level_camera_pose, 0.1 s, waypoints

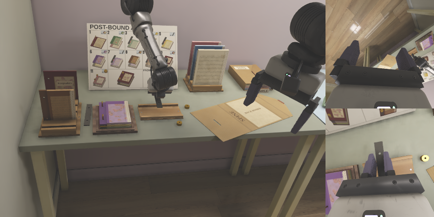R 32 609 1069, -12 71 70, 99 1 16, 21. L 251 304 488, -17 99 -2, -76 -12 64, 94. Base. Camera 693, 5 54 84, 100 -9 0
R508652517488571570599501516021 L563576372483599498424488564094 B500500500

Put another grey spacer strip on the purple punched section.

R491650509489571570599502514018
